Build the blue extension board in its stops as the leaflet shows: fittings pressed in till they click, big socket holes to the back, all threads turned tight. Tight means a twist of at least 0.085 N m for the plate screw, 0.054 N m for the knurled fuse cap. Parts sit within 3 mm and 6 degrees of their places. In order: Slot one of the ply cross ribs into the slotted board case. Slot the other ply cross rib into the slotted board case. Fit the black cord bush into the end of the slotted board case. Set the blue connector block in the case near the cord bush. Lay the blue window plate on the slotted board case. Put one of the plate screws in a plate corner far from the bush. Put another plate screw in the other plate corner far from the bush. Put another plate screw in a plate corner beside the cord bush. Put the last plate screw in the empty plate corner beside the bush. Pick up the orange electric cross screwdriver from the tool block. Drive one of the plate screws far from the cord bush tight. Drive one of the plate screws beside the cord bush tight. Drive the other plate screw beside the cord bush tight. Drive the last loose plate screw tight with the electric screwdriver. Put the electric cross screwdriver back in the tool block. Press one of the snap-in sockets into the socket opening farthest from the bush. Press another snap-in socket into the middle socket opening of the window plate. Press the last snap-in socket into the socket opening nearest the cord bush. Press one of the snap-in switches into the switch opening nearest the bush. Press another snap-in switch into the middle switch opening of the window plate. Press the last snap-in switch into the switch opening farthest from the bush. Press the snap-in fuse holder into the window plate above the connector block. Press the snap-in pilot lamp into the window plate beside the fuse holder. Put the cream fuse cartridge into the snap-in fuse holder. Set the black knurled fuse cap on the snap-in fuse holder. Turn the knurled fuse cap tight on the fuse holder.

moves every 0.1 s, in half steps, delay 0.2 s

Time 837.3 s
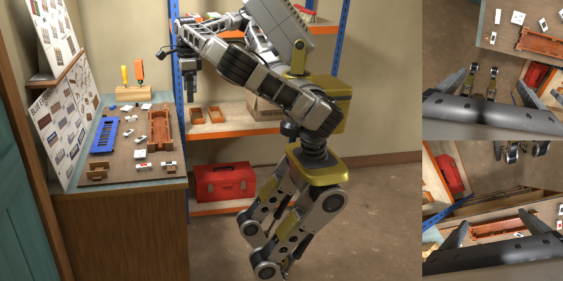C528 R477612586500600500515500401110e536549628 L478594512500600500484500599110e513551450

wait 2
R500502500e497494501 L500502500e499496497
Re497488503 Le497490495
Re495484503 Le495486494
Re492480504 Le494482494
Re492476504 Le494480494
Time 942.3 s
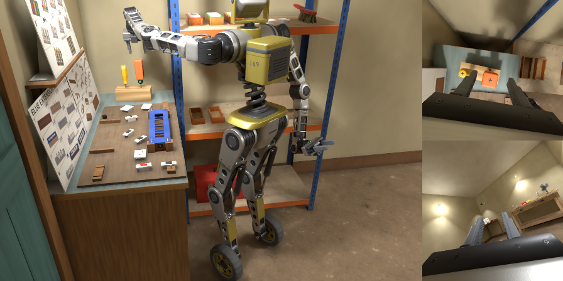C528 R632677576543451424422522441040e608636641 L400599692498593537600500506066e435564610

L501562498
L500564500
L500564500
L500556500
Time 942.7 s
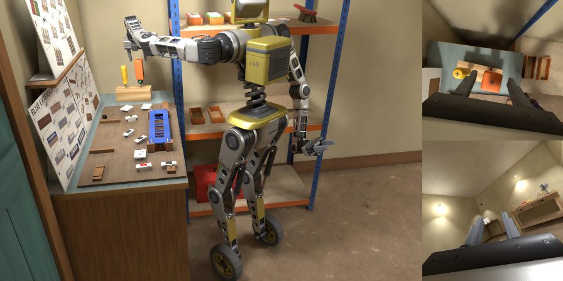C528 R632677576543451424422522441040e608636641 L400610691498593537600500506066e433571607

L500546500
L500528500
L500512500
hold
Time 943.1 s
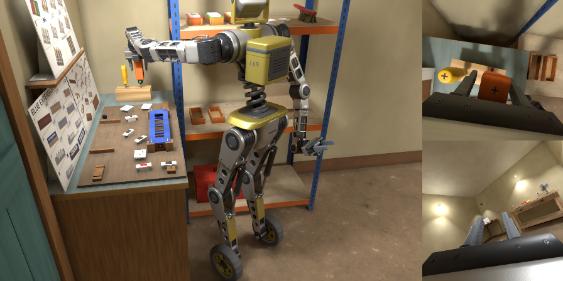C528 R632677576543451424422522441040e608636641 L400623691498593537600500506066e433577606

hold
L500498500500502500460
L500498500500502500460
L502500501500500500460
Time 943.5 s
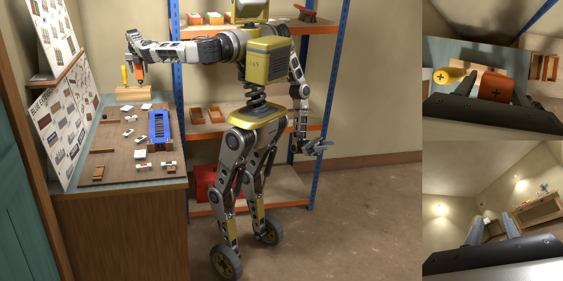C528 R632677576543451424422522441040e608636641 L400624691498593537600500506066e433578606

L502500501500500500490
L500500500500500500490
L500500500500500500490
hold
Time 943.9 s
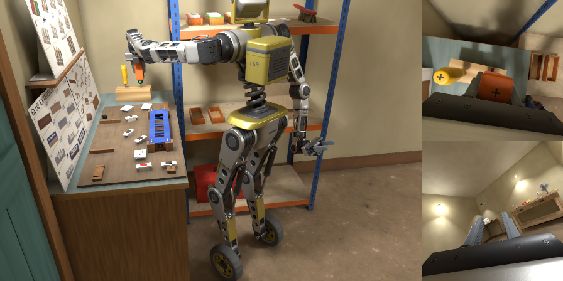C528 R632677576543451424422522441040e608636641 L400624691498593537600500505042e433578606

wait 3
L500480500
L500454500
L500422500
L503406497502502501500
L515420478502514501500
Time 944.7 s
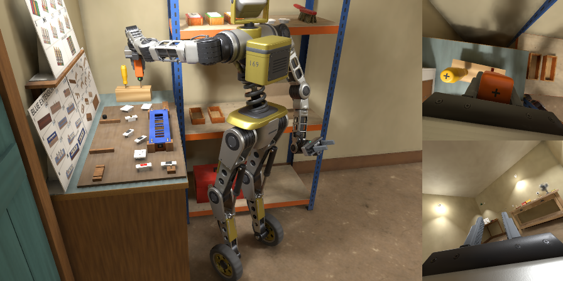C528 R632677576543451424422522441040e608636641 L400618691498593536600500505042e433576606

L529450453500530500500
L545478424500546500500
L556494407500558500500
L561502398499562497500
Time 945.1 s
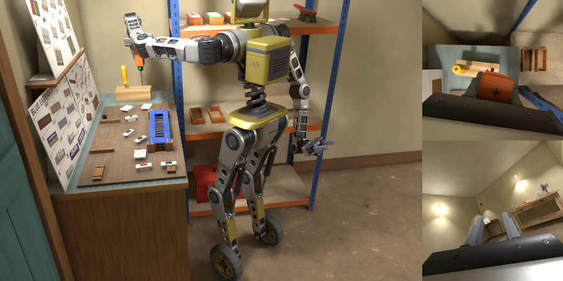C528 R632677576543451424422522441040e608636641 L404604684503593537599501490042e429571601

L561504398499564497500
L561502398498564499500
L562502396498564499500
L563502394500564500500
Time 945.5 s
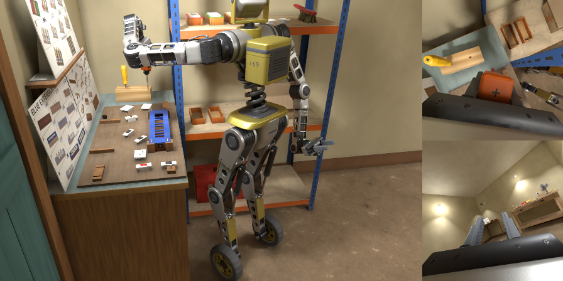C528 R632677576543451424422522441040e608636641 L417604663519593532585500447042e422576581

L563502394500564500500
L560502395499564497500
L559502397499564497500
L556502400498564499500
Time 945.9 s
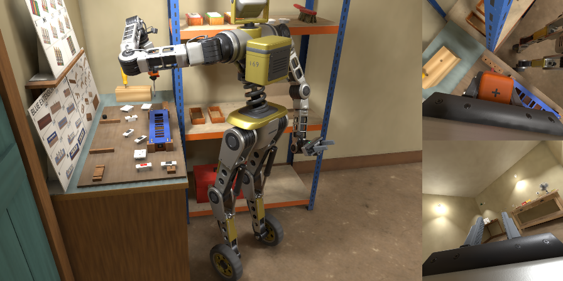C528 R632677576543451424422522441040e608636641 L430604640531593520552501415042e421578564

L550502409498560499500
L535512435499540497500
L520520464501518498500
L509516486
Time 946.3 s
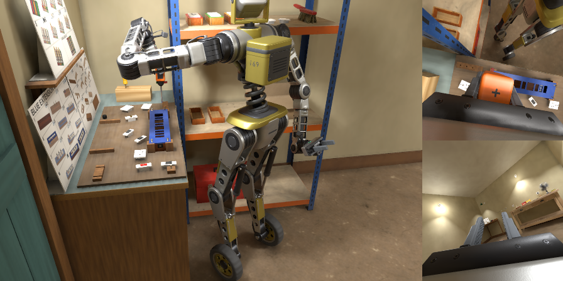C528 R632677576543451424422522441040e608636641 L441605621536593504511500401042e423578552

hold
hold
L500498500
hold
L503502499
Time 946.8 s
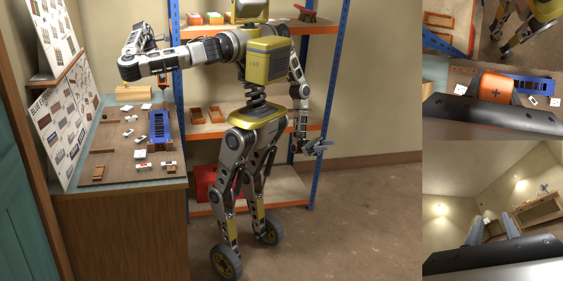C528 R632677576543451424422522441040e608636641 L443608618537593503507500400042e424579547

L502508501501500498500
L502510501
L500510500
L500512500
L500512500
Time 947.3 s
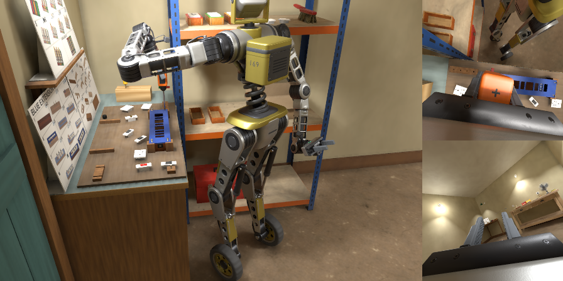C528 R632677576543451424422522441040e608636641 L443610618538593503507500400042e424580547

L500514500
hold
hold
L500516500
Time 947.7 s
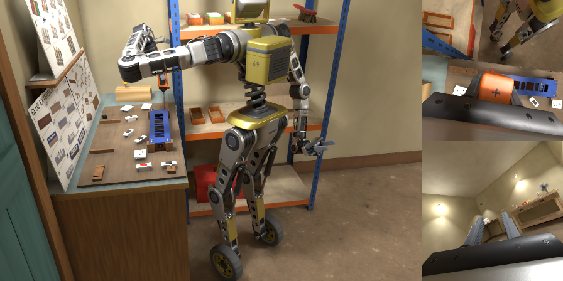C528 R632677576543451424422522441040e608636641 L444610618537593503507500400042e424580547

hold
hold
hold
L500516500
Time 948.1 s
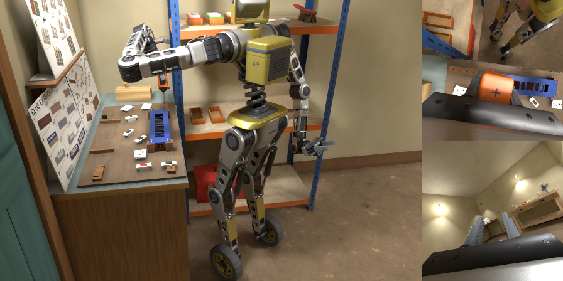C528 R632677576543451424422522441040e608636641 L444611618537593503507500400042e424580547

hold
hold
hold
L500514500
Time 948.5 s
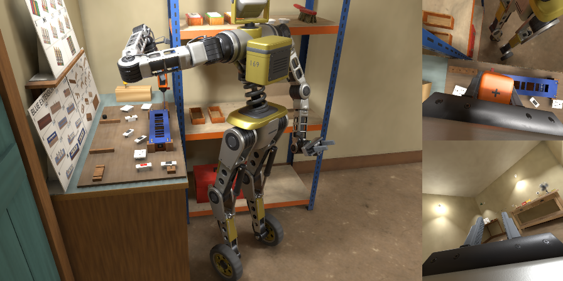C528 R632677576543451424422522441040e608636641 L444611618538593503507500400042e424580547

L500514500
L500514500
hold
L500514500
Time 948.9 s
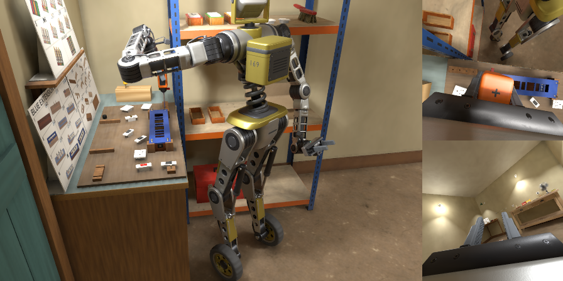C528 R632677576543451424422522441040e608636641 L444611618538593503507500400042e424580547

hold
L500514500
hold
hold
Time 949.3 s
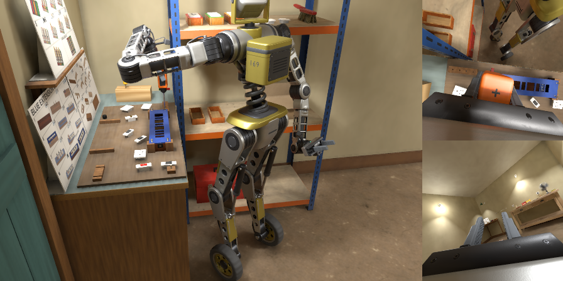C528 R632677576543451424422522441040e608636641 L444612618538593503507500400042e424580546

L500514500
hold
hold
hold
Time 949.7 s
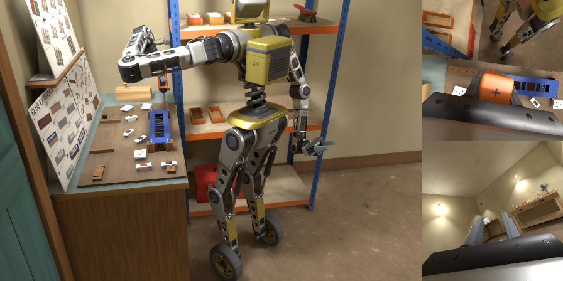C528 R632677576543451424422522441040e608636641 L444612618538593503507500400042e424580546

L500512500
L500514500
hold
hold
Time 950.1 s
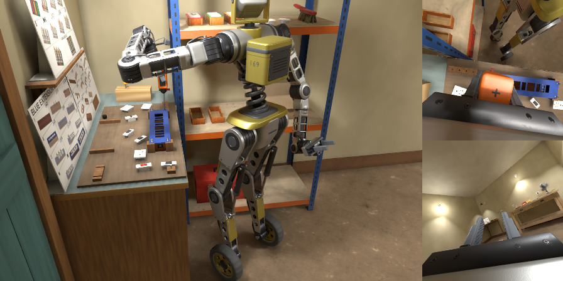C528 R632677576543451424422522441040e608636641 L443612618538593503507500400042e424580546

hold
L500516500
hold
L500516500500506500500
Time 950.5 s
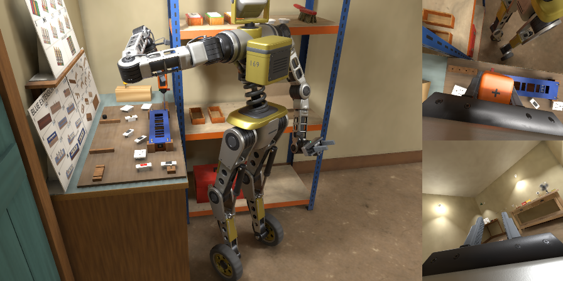C528 R632677576543451424422522441040e608636641 L443612618538593504509500400042e424580546

hold
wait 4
L500508500
L500500500
L500498500500502500500
